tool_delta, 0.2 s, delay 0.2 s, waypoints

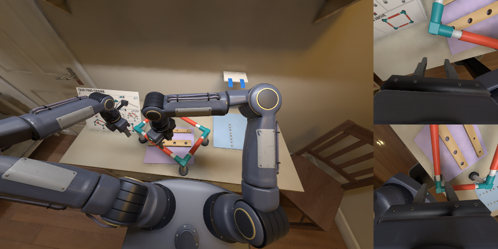R -95 498 264, 1 100 -1, 60 1 80, 44. L -333 569 358, 0 100 0, 87 0 -49, 44. Base. Camera 781, 0 81 59, 100 0 0

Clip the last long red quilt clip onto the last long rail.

done
